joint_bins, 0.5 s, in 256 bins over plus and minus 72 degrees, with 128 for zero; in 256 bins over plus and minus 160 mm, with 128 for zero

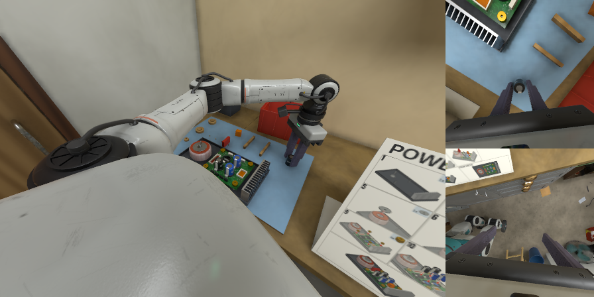R joints 30 116 -6 120 123 -100 24, 275 -416 217, 0 0 -100, 0 -100 0, 128. L joints 86 42 -83 80 -93 94 13, 540 261 35, 0 0 -100, 43 90 0, 38. Torso joints 362. Base. Head 58 42. Camera 115 71 438, 40 63 -67, 84 -54 0

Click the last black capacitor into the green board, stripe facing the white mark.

128 128 128 128 128 128 128 255 128 128 128 128 128 128 128 0 128 128 128 128 128 128
